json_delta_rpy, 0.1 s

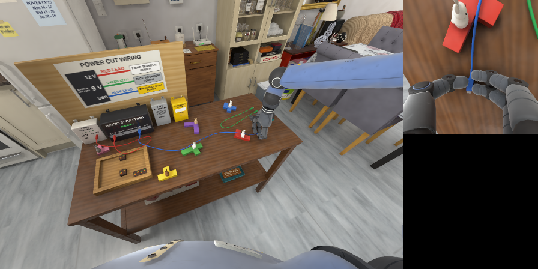R 740 -322 3, -1 -1 -100, 100 8 -1, 5, tips 0 -16 158, 15 10 159, -15 14 160. Base. Head 2 48. Camera 135 -4 682, 66 2 -75, 3 -100 0

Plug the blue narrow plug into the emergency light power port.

{"arm": {"position": {"x": 0.1, "y": 1.5, "z": 11.6}, "rotation": {"roll": 0.1, "pitch": -0.7, "yaw": 0.3}, "grip": 0.00, "thumb": {"thumb_x": 0.0, "thumb_y": -1.1, "thumb_z": 0.9}, "middle": {"middle_x": 0.0, "middle_y": 1.0, "middle_z": 0.2}}}
